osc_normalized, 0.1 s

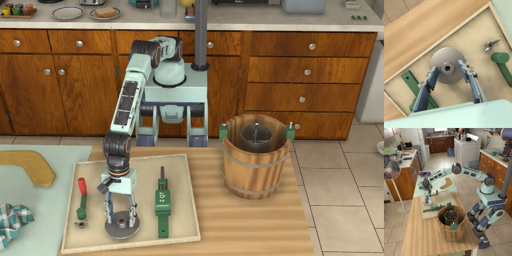R 728 -117 49, 17 -3 -99, -20 -98 0, 60. Base. Camera 1650 133 1117, -80 -2 -60, -2 100 0

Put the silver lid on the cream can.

[0.000, -0.001, -0.002, 0.000, 0.001, -0.007, 0.13, 0.000, 0.000, 0.000]
